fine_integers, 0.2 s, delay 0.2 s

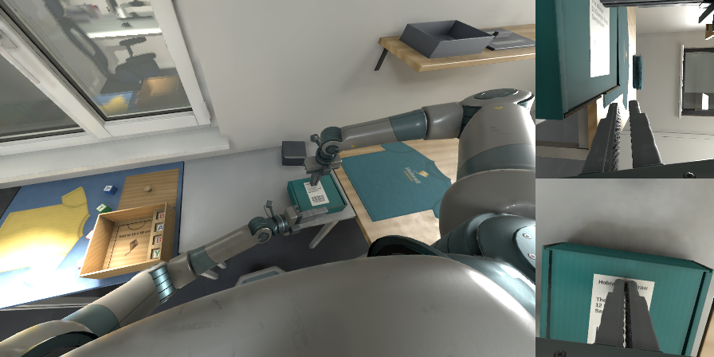R 477 -327 82, 3 0 -100, -5 -100 0, 4. L 334 -298 101, 7 -98 -17, 13 -16 98, 12. Base. Head -15 56. Camera 122 -20 748, 54 -14 -83, -26 -97 0
47722,-32653,8240,-31389,795,-395,352,33402,-29843,10094,17299,1617,-311,1201,0,0,0,-2642,9785

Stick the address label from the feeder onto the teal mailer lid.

47736,-32705,7978,-31381,782,-355,678,32800,-31573,6490,18599,-41,123,901,-2,3,0,-2646,9780
